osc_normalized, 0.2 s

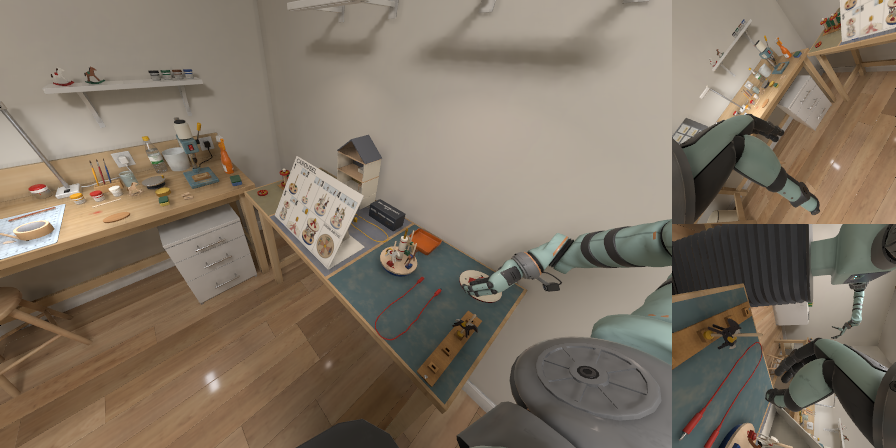R 279 -520 156, 57 22 -79, -24 97 10, 19, tips 13 23 105, 18 55 105, 3 55 106. L 421 414 325, 0 0 -100, -100 0 0, 81, tips 13 10 103, 18 -89 104, 3 -90 105. Base. Camera 97 -36 653, 71 -33 -63, -40 -91 2

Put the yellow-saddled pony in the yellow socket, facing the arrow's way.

[-0.197, 0.122, -0.025, -0.054, 0.021, 0.050, 0.50, 0.000, 0.000, 0.000, 0.000, 0.000, 0.000, 0.000, 0.000, 0.000, -0.004, 0.001, 0.001, 0.000, 0.000, 0.000, -1.00, 0.000, 0.000, 0.000, 0.000, 0.000, 0.000, 0.000, 0.000, 0.000, 0.000, 0.000, 0.000]
